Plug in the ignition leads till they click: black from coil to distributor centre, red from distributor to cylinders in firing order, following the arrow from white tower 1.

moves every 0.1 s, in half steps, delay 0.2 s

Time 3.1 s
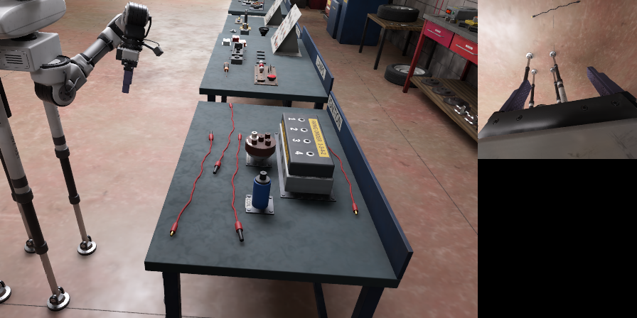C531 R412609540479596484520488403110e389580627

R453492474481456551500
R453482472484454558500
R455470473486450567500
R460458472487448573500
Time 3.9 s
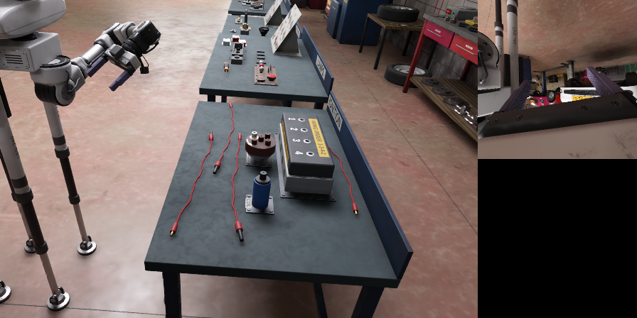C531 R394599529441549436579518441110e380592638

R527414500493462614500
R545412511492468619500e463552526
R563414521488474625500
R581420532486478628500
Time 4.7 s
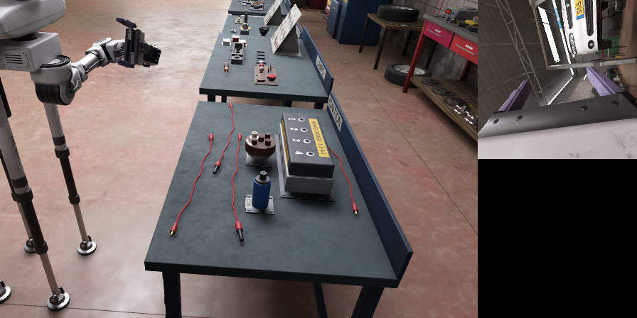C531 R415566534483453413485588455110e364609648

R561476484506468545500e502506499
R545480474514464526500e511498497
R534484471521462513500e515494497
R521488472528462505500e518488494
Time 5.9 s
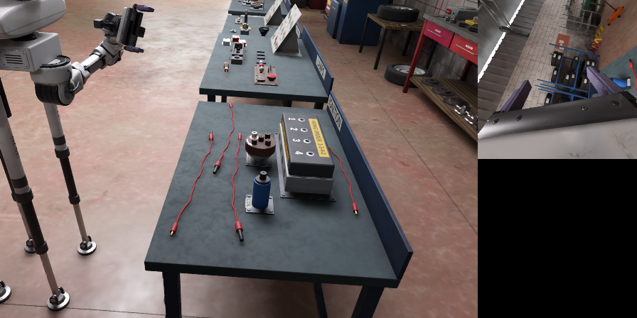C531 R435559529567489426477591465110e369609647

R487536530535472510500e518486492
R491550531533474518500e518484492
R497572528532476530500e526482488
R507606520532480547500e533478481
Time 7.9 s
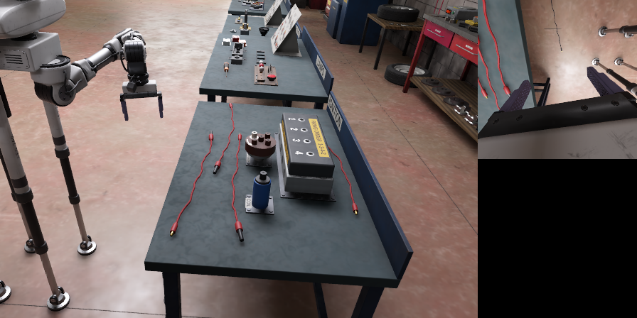C531 R424640546505600497402504481110e392595632

hold
hold
R498500500500500502500
hold
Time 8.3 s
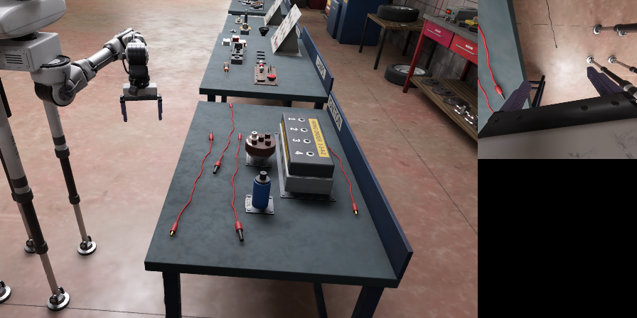C531 R423642547501600500402501479110e393595632

R500500500500500500500
hold
R500506498e498502500
R500516500e498512500
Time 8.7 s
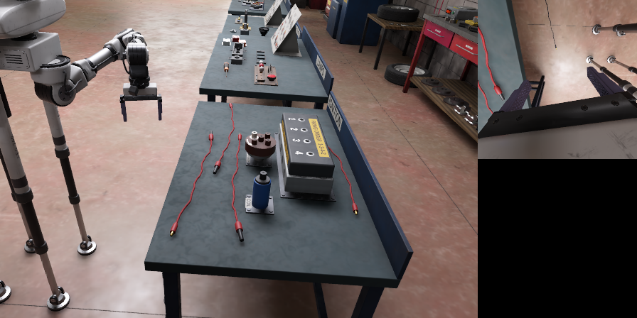C531 R422642547500600500402500479110e393595632

R500528500e498524500
R500534500e500536500
R500542500e500544500
R500550500e502548500
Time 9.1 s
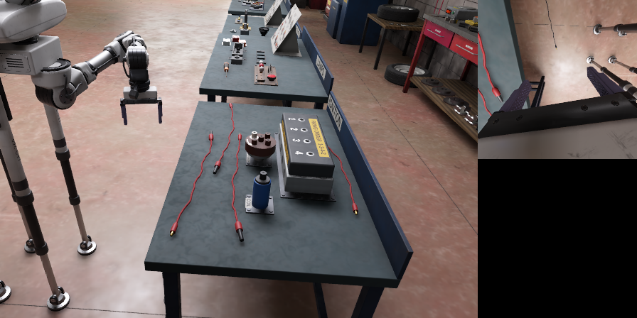C531 R422646547500600500402500479110e393597631

R500556500e502548500
R500548500e502544500
R500540500e500540500
R500538500e500538500
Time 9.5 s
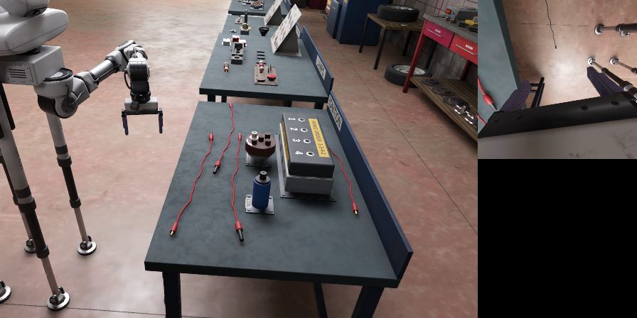C531 R422656547500600500402500479110e393607632

R500538500e500538500
R500538500e500538500
R500538500e500538500
R500536500e500536500
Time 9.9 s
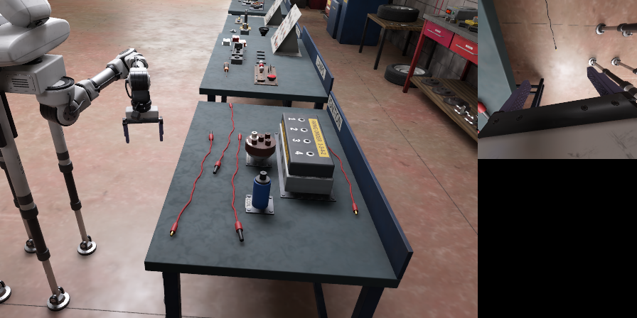C531 R422665547500600500402500479110e393617632

R500536500e500536500
R500536500e500538500
R500538500e500540500
R500540500e500540500
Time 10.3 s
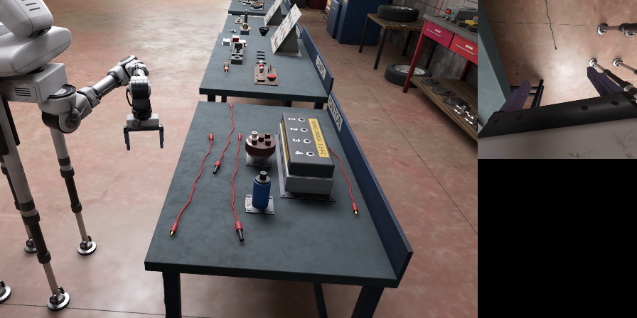C531 R422672547500600500402500479110e393623632

R500540500e500538500
R500536500e500536500
R500536500e500536500
R500536500e500538500
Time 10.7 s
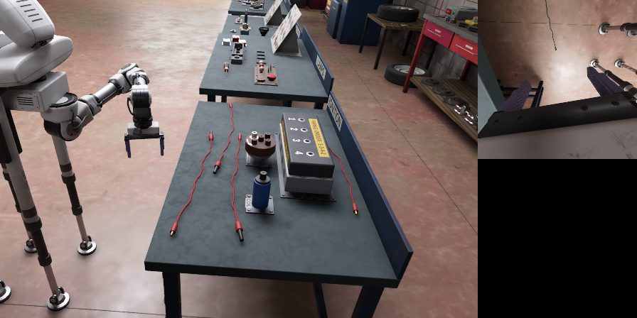C531 R422680547500600500402500479110e393631632

R500538500e500538500
R500536500e500538500
R500536500e500536500
R500536500e500536500
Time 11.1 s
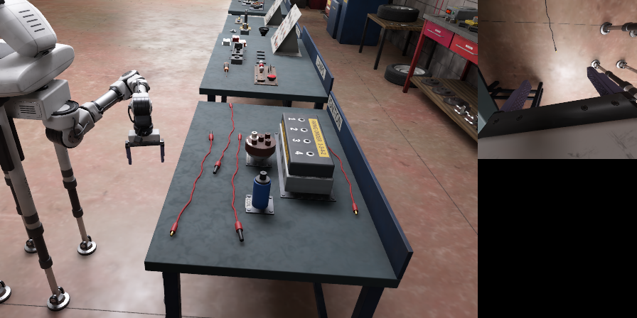C531 R422688547500600500402500479110e393639632

R500538500e500536500
R500536500e500536500
R500534500e500536500
R500534500e500536500
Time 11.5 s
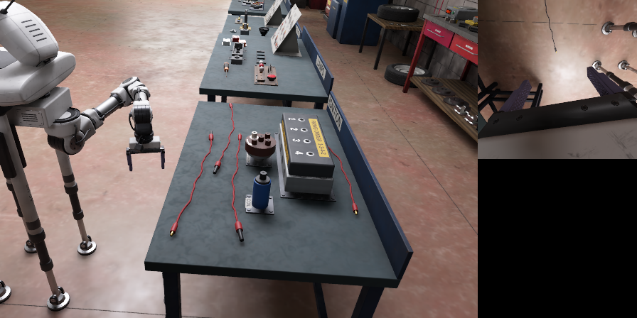C531 R422696547500600500402500479110e393646632

R500536500e500536500
R502536500e498536500
R500536500e498538500
R500532500e499538498
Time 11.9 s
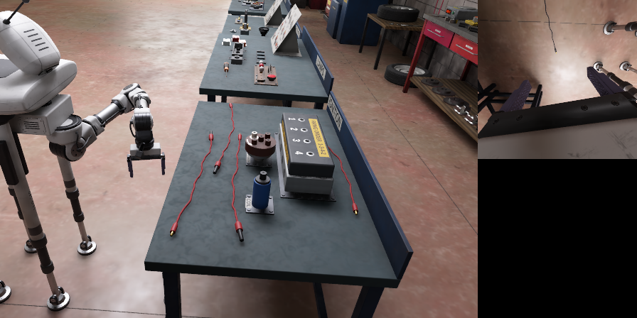C531 R422703547500600500402500479110e393654632

R500524500e499528498
R500514500e500516500
hold
hold
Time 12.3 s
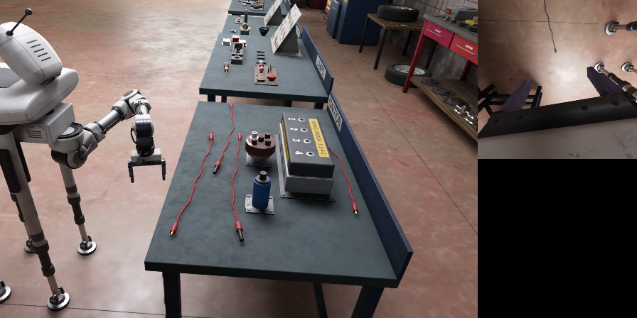C531 R422709547500600500402500479110e393661631

hold
hold
R500522500504500501460
R500548502508500502460
R500576502510500502460
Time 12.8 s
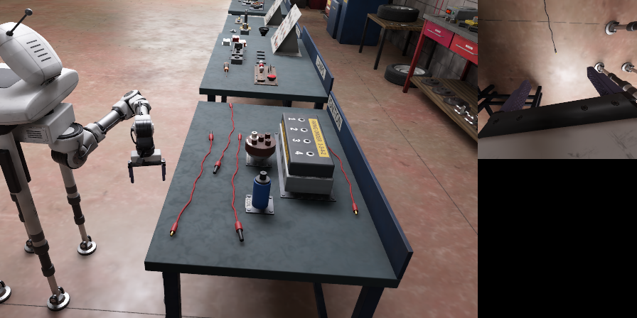C531 R422709547500600500402500479110e393661632

R501592504512500503460e524518487
R499606504516500504460e531516481
R501610504518500502460
R499612504516500502461
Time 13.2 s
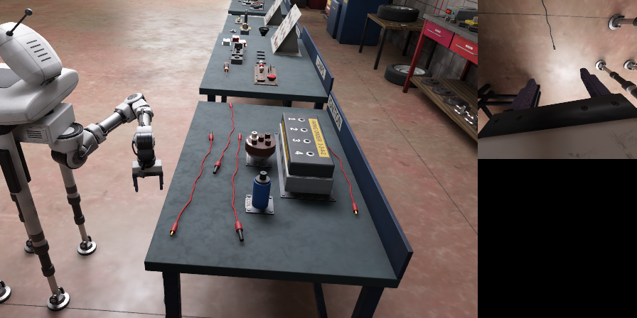C531 R422726548498600508402500479071e399665629

R499612504516500502500
R501610504516500504500e545540466
R503610503516500504500e547542460
R503610503516500502500e545548459
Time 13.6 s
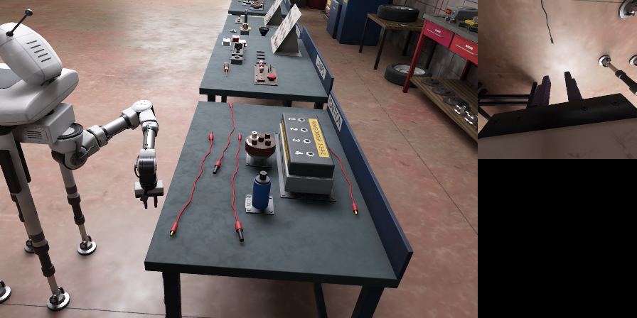C531 R422746549496598519402500479025e406671624

R501610502516500502500e543556457
R503610505518500502500e542560453
R505610505517500504500e541562450
R505610503516500504500
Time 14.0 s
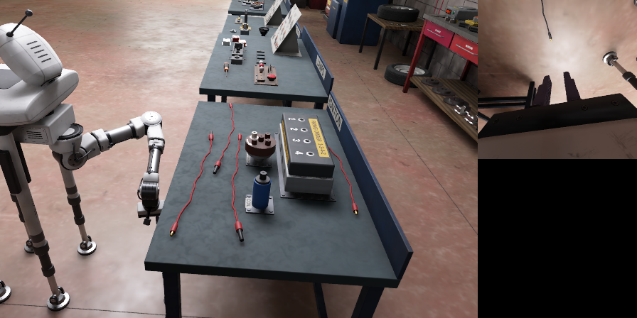C531 R423769549493595530402500479025e415682615

R505610503516500504500
R507606504516500502500
R507610504518500502500
R509610504516500502500e515570438
